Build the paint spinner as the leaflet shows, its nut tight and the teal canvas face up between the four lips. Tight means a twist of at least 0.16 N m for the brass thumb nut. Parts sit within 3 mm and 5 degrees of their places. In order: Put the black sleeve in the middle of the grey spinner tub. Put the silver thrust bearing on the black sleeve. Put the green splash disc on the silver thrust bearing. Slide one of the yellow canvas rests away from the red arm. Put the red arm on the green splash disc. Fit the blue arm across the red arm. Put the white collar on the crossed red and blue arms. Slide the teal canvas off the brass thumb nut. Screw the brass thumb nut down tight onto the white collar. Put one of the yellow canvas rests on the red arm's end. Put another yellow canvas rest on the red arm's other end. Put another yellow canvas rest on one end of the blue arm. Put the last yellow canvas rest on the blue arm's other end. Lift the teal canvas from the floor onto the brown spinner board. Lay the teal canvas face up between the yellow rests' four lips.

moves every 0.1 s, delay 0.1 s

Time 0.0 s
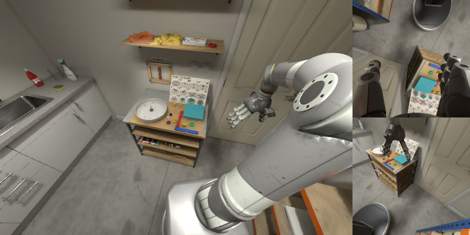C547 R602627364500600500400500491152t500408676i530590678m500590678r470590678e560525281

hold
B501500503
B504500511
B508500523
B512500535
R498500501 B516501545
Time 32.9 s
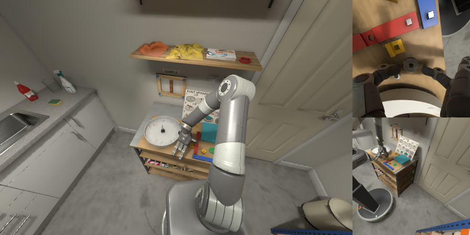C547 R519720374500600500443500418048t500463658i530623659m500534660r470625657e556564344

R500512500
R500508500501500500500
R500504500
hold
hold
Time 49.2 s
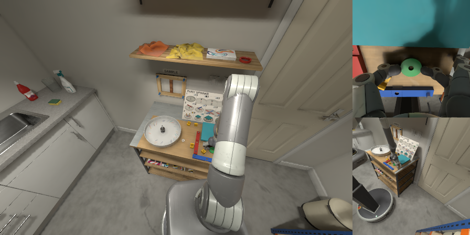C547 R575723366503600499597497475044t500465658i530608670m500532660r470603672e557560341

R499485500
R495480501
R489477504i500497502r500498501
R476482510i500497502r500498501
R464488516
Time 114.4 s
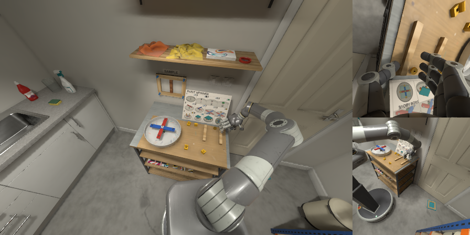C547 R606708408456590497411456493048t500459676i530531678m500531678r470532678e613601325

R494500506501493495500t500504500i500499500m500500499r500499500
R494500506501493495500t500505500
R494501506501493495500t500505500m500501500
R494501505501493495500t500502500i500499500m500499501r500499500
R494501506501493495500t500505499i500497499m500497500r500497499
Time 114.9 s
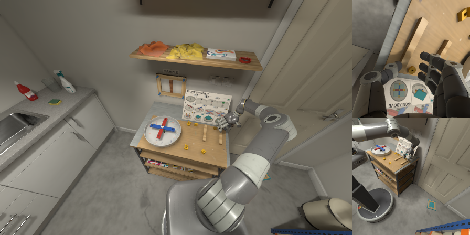C547 R603708411465593493409465480042t500465676i530530678m500530678r470530678e608599330

R495500506501494495500t500501500i500501500m500500501r500501500
R494500506501494495500t500501500m500501500r500501500
R494500506502493495500
R494501506502493495500
R494501505502493495500
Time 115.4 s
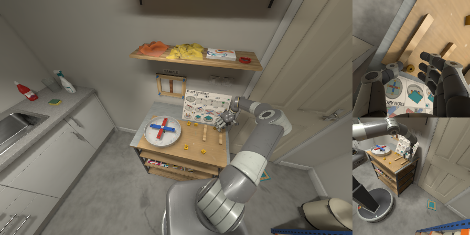C547 R600708414475597491409474467039t500467676i530530678m500530678r470530678e604596333

R494501505502493495500
R494500506502493495500
R494500506502493496500
R495501506502494496500
R495501505502494495500
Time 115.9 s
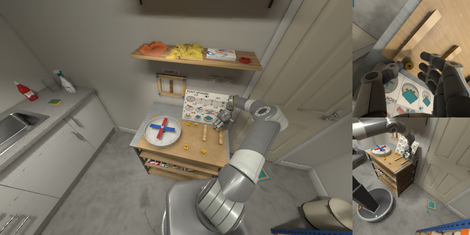C547 R597709417485599492413483454039t500467676i530531678m500530678r470530678e600594336

R494500505503493495500
R493500505503493496500
R494501505503493496500e498498501
R495501506503493496500
R495500506503493496500
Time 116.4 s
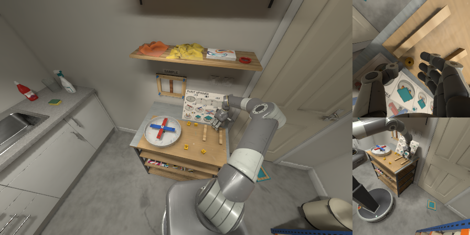C547 R594709420494600496418493443040t500467676i530531678m500530678r470530678e597591338

R494500505503494496500
R495501503502496497500
R499500501501498499500
hold
hold
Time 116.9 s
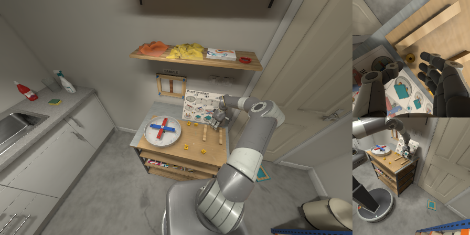C547 R592710423500600500424500435040t500467676i530531678m500530678r470530678e595589338

hold
hold
R501506500
R502512500
R502518500
R501521500
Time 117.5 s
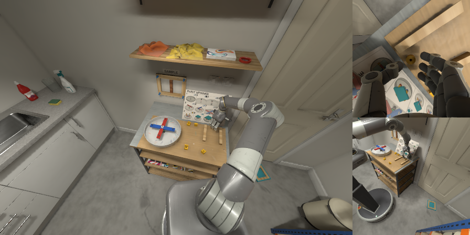C547 R592712423500600500424500435040t500467676i530531678m500530678r470530678e595591339

R500518500
R500512500
R500506500
hold
hold
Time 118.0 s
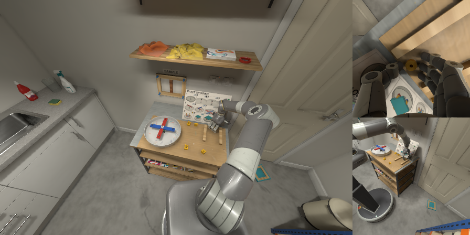C547 R592720423500600500424500435040t500467676i530531678m500530678r470530678e595596341

Rt500508500i500492500m500492500r500492500
Rt500511500i500488500m500488500r500488500
Rt500502500i500499500m500499500r500499500
Rt500505499i500498499m500497499r500498499
Rt500508497i500498499m500496498r500498499
Rt500511496i500495498m500493498r500495498
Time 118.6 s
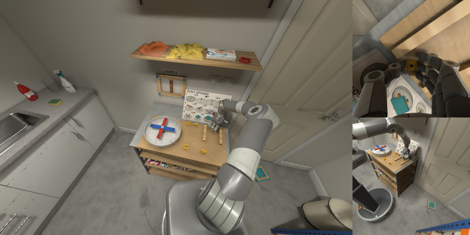C547 R593720423500600500424500435029t500473676i530525678m500526678r470524678e595596341

Rt500509497i500496499r500496499
Rt500509497i500497499m500491498r500497499
Rt500508498
hold
Ri500499500r500499500
R499496500m500490498
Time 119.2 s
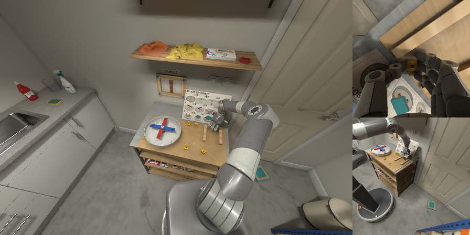C547 R593720423500600500424500435026t500477675i530519676m500526678r470519676e595596341

R499489500
R496481500500499500500
R490477498500497500500i500499500m500488497r500499500
R477478498500494500500
R461484497499489500500
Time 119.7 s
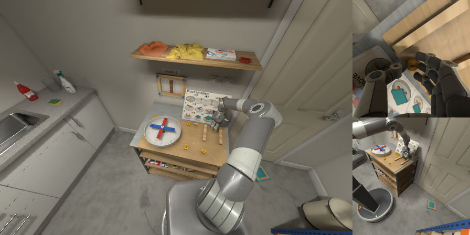C547 R590713423500600500425500434026t500477675i530518676m500527679r470518676e594591339

R450488496499486500500e487487504
R447489495499485501500
R448489495499485501500
R447489496499485501500
R446490495499485501500
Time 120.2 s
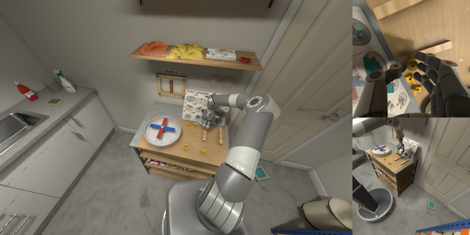C547 R565706420500600499444499417026t500477675i530518676m500527679r470517676e587582341

R446489495499485500500
R447488496499485500500i500499500m500487496r500499500e480495509
R447489496499485501500
R448490496499485501500
R447489495499485500500
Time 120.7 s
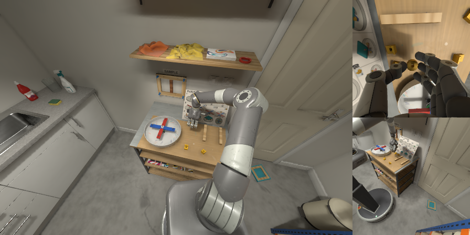C547 R535700418500600497471497404026t500477675i530517676m500527679r470517676e575578346

R446488495499485500500
R446489495499485501500
R447490496499486501500e474503509
R447489496499486500500e472504509
R447489495499485500500e468504509
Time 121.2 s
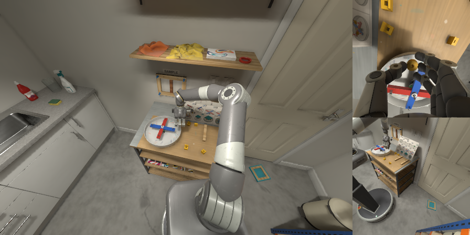C547 R505694415500600495499495400026t500477675i530517676m500527679r470516676e560577351

R447489495499485500500e467504508
R448490495499485500500
R451493496500486500500
R460500497500489500500
R476508498500493500500
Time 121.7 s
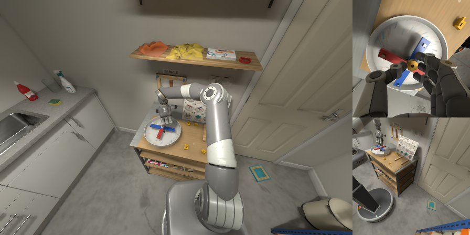C547 R476689412502600494528494404026t500477675i530517676m500527679r470516676e541580355

R490510500
R498505500500499501500
hold
hold
hold
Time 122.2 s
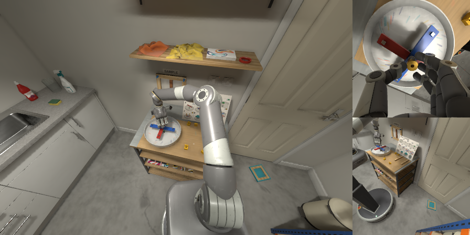C547 R469692412503600494534493406026t500477675i530517676m500527679r470516676e536583356

hold
R501504500502500501500
R501509499504500502500
R502509498
R501506499
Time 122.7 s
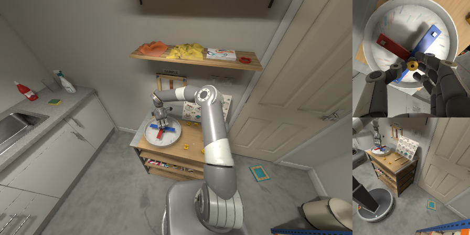C547 R470694411501600497534497406026t500477675i530517676m500527679r470516676e537583356

R500504500
Rt500507498m500486495
hold
hold
R501500500500509500500
R501500500500521500500
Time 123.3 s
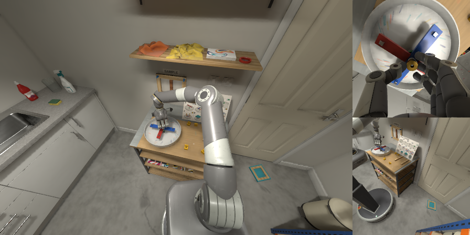C547 R470695411501600497534497406026t500477675i530517676m500526678r470516676e538583357

R501501500500535500500e490487494
R501501500500546500500e476475488
R501500499500552500500e466470484
R502500499500554500500e464473482
R502500500501553500500
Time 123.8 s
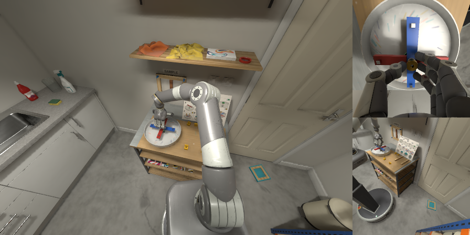C547 R470696411498600497465497406026t500476675i530517676m500525678r470516676e529574352

R501500499500551500500
R501500499500551500500
R501500499500551500500
R500500498500551500500
R500500499500551500500
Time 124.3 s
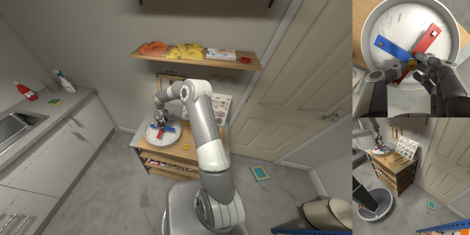C547 R471695411497600500402497479026t500476675i530517676m500526678r470516676e519567346

R500500499500552500500
R500500499500553500500
R499500499500553500500
R499500499500553499500
R498500499500553500500
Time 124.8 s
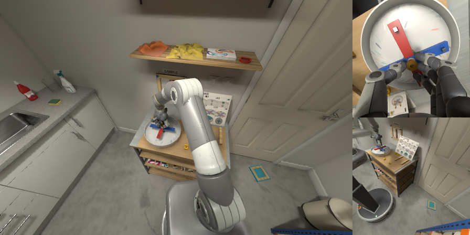C547 R471695411499600502430497572026t500476675i530517676m500526678r470516676e509564341

R498500499500554500500
R498500500500554500500
R498500500500553500500
R499500500500553500500
R499500501500554500500
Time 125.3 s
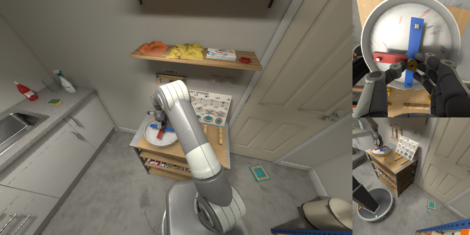C547 R470695410501600502526498597026t500476675i530517676m500526678r470516676e497565337

R499500501500554500500
R499500501500553499500
R499500501500553499500
R499501502501554500500
R500500502501554500500
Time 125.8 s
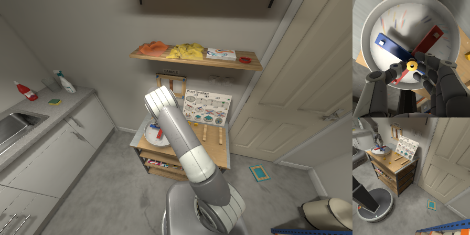C547 R470695410503600499596497527026t500476675i530517676m500525678r470516676e487569333

R500500502500553500500
R500501502500553500500
R501500501500554500500
R501500501500553500500
R501500501500552499500
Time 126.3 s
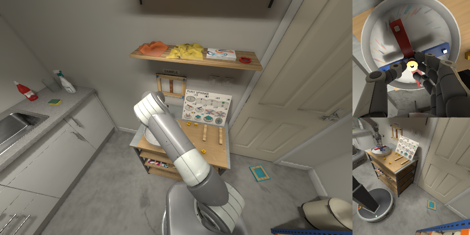C547 R469695411501600498572498431026t500477675i530517676m500526678r470516676e478575329

R501500501500543499500
R501500501500529500500
R501500500500516500500
R501500500500506500500
hold
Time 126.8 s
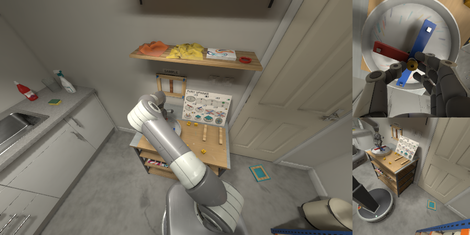C547 R470696411500600497512497401026t500477675i530517676m500526678r470516676e472579327

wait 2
Rt500507498m500488497
Rt500503499m500495499
Rt500499500m500501500
Rt500498500i500502500m500502500r500502500
Rt500497500i500504500m500503500r500504500
Rt500496500i500505500m500503500r500505500
Rt500494500i500509501m500505500r500510501
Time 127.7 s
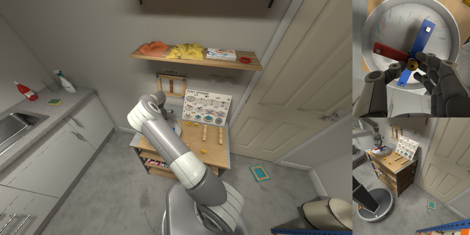C547 R470696411500600497511497401031t500474675i530519676m500529678r470519676e472579327

Rt500494500i500509501m500503499r500510501
Ri500507501m500500499r500508501
Ri500505501m500499500
Rr500502501
R500500500500494500500
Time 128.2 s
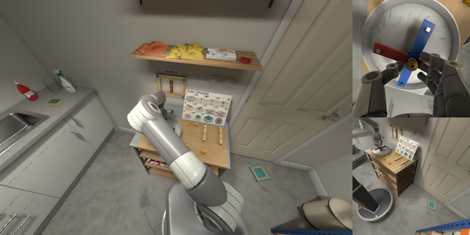C547 R470696411500600497511497401040t500468675i530529677m500531678r470529677e472579327

R500500500500484500500m500499500
R500500500500470500500
R500500500500457500500
R499500499500449501500
R499500499500447501500
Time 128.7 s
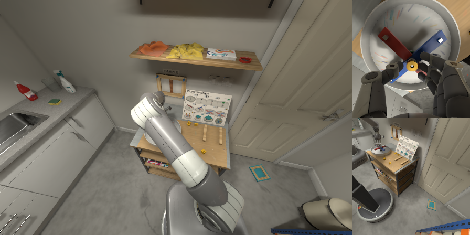C547 R470696411501600497561497421039t500468675i530530678m500531678r470530678e476577328

R500500499500446500500
R500500499500446500500
R500500499500447501500
R501500499500447501500
R501500499500446500500
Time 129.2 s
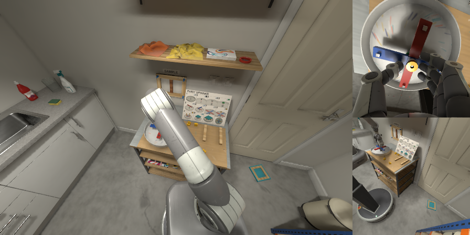C547 R470696411502600499599498512039t500468675i530530678m500531678r470530678e484571332

R501500499500446500500
R501500499500447501500
R501500500499447501500
R501500500499447500500
R500500500500447500500
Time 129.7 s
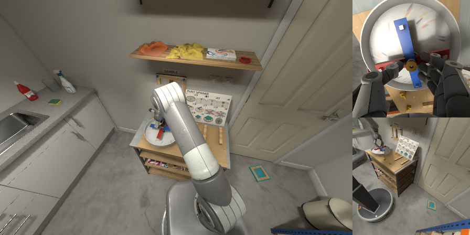C547 R470696411501600501540498592039t500468675i530530678m500531678r470530678e495566336

R500500500500446500500
R501500500499446500500
R501501500499447500500
R501501501499447500500
R500500500499447500500
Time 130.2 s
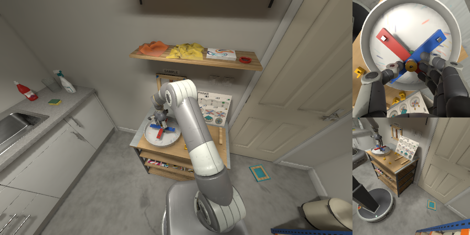C547 R470696411500600501441499581039t500468675i530530678m500531678r470530678e505566341

R500500500500446500500
R500501500500446500500
R500501500499447500500
R500500500499447500500
R500500500500446500500
